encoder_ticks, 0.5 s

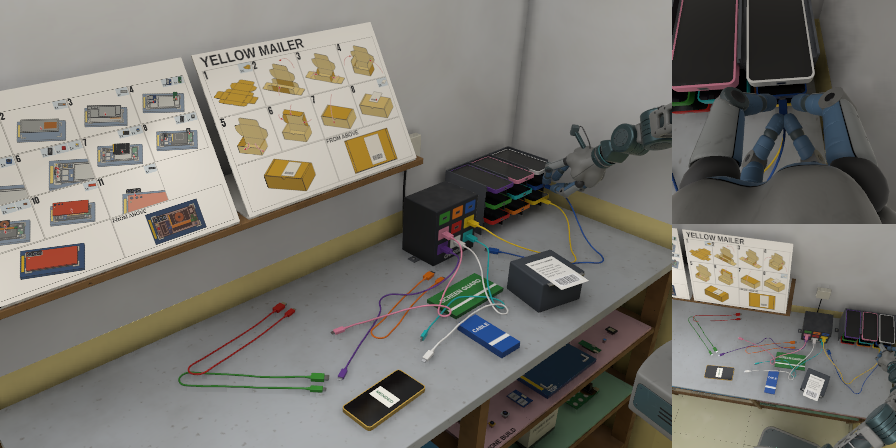R joints 34 -5 47 85 -26 9 112, 786 -263 103, 71 9 -70, -41 -76 -51, 17, tips 0 -27 157, 26 0 158, 0 10 156, -10 0 156. Torso joints 578. Base. Camera -368 1014 854, 78 -41 -47, -47 -88 -1
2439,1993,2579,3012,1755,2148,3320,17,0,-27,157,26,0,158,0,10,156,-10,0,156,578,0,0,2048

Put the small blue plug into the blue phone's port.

2435,1993,2587,3000,1757,2148,3323,3,0,-27,157,27,0,158,0,-5,147,5,0,147,578,0,0,2048
